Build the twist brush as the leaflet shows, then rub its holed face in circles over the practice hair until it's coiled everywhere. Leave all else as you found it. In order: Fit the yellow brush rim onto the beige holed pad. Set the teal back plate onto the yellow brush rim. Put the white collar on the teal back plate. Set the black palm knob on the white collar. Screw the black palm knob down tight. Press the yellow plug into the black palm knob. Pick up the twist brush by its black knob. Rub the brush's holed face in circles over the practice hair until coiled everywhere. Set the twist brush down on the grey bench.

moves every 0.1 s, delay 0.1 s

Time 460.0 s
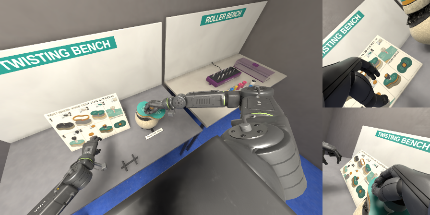C552 R485630336450585483418460540000t514546600i517552603m504546602r490558599l478561591e593577318 L417650299483590540517543411041t512488604i520434606m505433605r492466555l482467550e400602193 E469552

hold
Rl501498500
R499501497499499500500
Rt498523486
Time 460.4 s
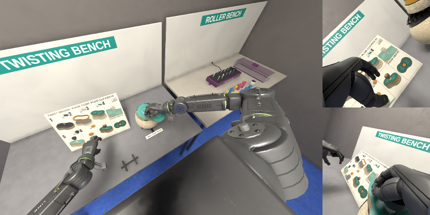C552 R485631334449584483419459541000t514545601i517552603m504546602r490558599l478561591e593577317 L417650299483590540517543411041t512488604i520434606m505433605r492466555l482467550e400602193 E469552

hold
hold
hold
R498494497
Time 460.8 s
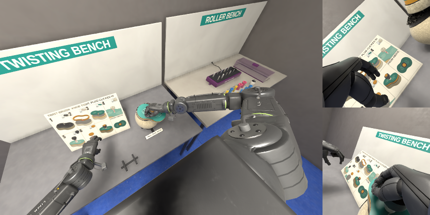C552 R485631334449584483418459541000t514545601i517552603m504546602r490558599l478561591e593577317 L417650299483590540517543411041t512488604i520434606m505433605r492466555l482467550e400602193 E469552

R498487497
R499476497498502500500
R501466500498505500500
R506456508496510500500
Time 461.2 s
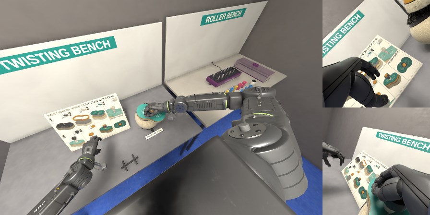C552 R484627334449584482419460542000t514545601i517552603m504546602r490558599l478561591e595576316 L417650299483590540517543411041t512488604i520434606m505433605r492466555l482467550e400602193 E469552

R511450519495515500500
R519455534493520500500
R525467547493522500500
R530484556492523500500
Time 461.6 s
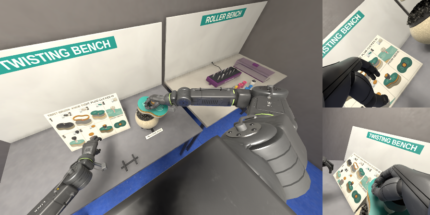C552 R488613341447583485426463557000t514545601i517552603m504546602r490558599l478561591e599571314 L417650299483590540517543411041t512488604i520434606m505433605r492466555l482467550e400602193 E469552

R532499560492523500500
R532513560492524500500
R531524558492524499500
R530533555492524499500
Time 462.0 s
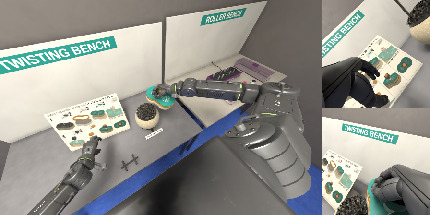C552 R497613359444582491443470576000t514545601i517552603m504546602r490558599l478561591e600569313 L417650299483590540517543411041t512488604i520434606m505433605r492466555l482467550e400602193 E469552

R528541551493524499500
R525548547493524499500
R523554542493524499500
R520558537492524499500
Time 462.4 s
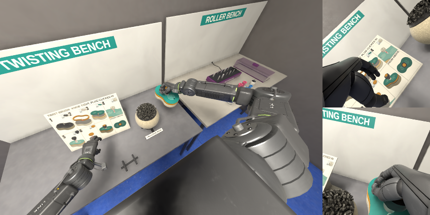C552 R505625376442582498464477591000t514545601i517552603m504546602r490558599l478561591e597578313 L417650299483590540517543411041t512488604i520434606m505433605r492466555l482467550e400602193 E469552

R518562531492524499500
R515566525492524499500
R512569520492524499500
R508569514492523498500e460551486
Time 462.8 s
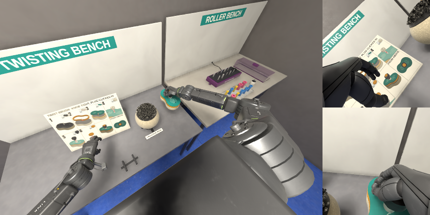C552 R511644387443582505488486598000t514545601i517552603m504546602r490558599l478561591e588593310 L417650299483590540517543411041t512488604i520434606m505433605r492466555l482467550e400602193 E469552

R505567509493522498500e457547486
R503560503493519498500
R501550500495516499500t498522486
R500533498496511499500
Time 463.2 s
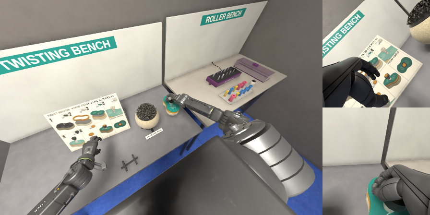C552 R513665391445583510511495599000t514545601i517552603m504546602r490558599l478561591e577606306 L417650299483590540517543411041t512488604i520434606m505433605r492466555l482467550e400602193 E469552

hold
hold
hold
hold
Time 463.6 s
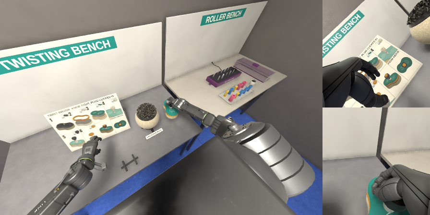C552 R513671391446583512518497598000t514546601i517552603m504546602r490558599l478561591e573609305 L417650299483590540517543411041t512488604i520434606m505433605r492466555l482467550e400602193 E469552

R500499498501500499500
hold
hold
hold
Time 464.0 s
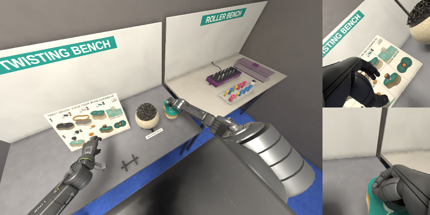C552 R513671391447584513518497598000t514546601i517552603m504546602r490558599l478561591e573609305 L417650299483590540517543411041t512488604i520434606m505433605r492466555l482467550e400602193 E469552

R501499499499500497500
R502502500499500496500
R501508500499500496500
R501514499
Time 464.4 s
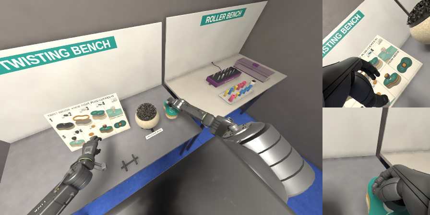C552 R513673391449585512518497598000t514546601i517552603m504546602r490558599l478561591e572609305 L417650299483590540517543411041t512488604i520434606m505433605r492466555l482467550e400602193 E469552

R500516499
R500515498
R500511498
R501507498
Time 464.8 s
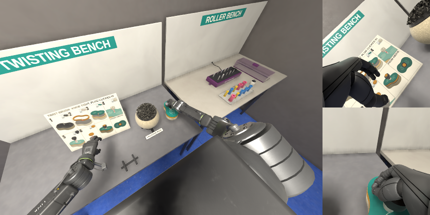C552 R513678391450586512518497598000t514546601i517552603m504546602r490558599l478561591e569611305 L417650299483590540517543411041t512488604i520434606m505433605r492466555l482467550e400602193 E469552

R501504499
R501502499
hold
hold
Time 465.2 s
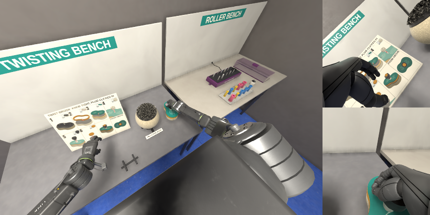C552 R513678392450586512518496598000t514546601i517553603m504546602r490558599l478561591e568611306 L417650299483590540517543411041t512488604i520434606m505433605r492466555l482467550e400602193 E469552

R500502499t499516491i500495498r501497500
Rt499506498i500498500m500499500r500499500l500499500
Rt500499500i500501500m500501500r500501500l500501500
Rt499499500i500501500m500502500r500501500l500502500
Rt499500499i500502500m500503500r500501500l500502500
Rt498500499i500503500m500503500r500502500l500503500
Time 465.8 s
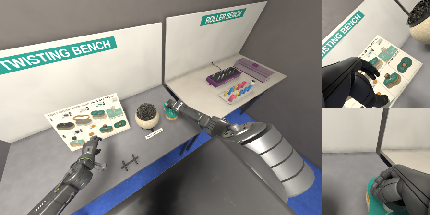C552 R513678392450586512518497598000t516541602i518554603m504548602r490560600l477563591e568611306 L417650299483590540517543411041t512488604i520434606m505433605r492466555l482467550e400602193 E469552

Rt497493500i500507501m500507501r501506501l500505500
Rt496477502i500514502m500514502r500513502l499512501
Rt496465501i500519501m500517502r500518502l500515499
Rt497462500i500521501m500520502r500525500l500518494
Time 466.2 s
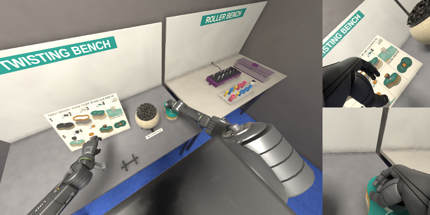C552 R513679391450586512518497598028t513523604i518568605m504561604r490573602l476576591e568611306 L417650299483590540517543411041t512488604i520434606m505433605r492466555l482467550e400602193 E469552

Rt499474500i500518500m500520501r500521499
Rt500484501i500512500m500519501r500510500l501513492
Ri500508499m500511500l500508495
Rl499504498
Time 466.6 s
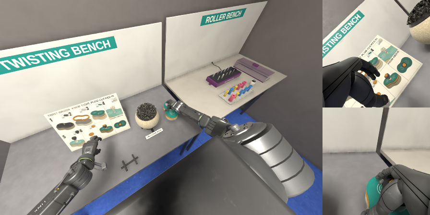C552 R513679391450586512518497598077t512495604i518587605m504583606r490591602l478588586e568611306 L417650299483590540517543411041t512488604i520434606m505433605r492466555l482467550e400602193 E469552

Rl499500500
Ri499500500
Ri500499501r499499500l500499501
Ri500498501r499498500l500498501
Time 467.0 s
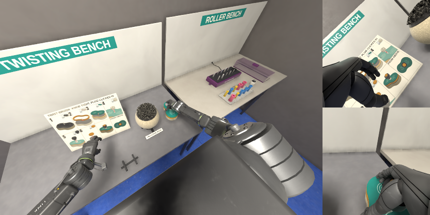C552 R513679391450586512518497598078t512494605i517587605m504584606r490590602l477588586e568611306 L417650299483590540517543411041t512488604i520434606m505433605r492466555l482467550e400602193 E469552

Ri500497501r500497500
Ri500498500r500496500l500497502
hold
Rt500496499i500504499m500504500r500501500l499504498
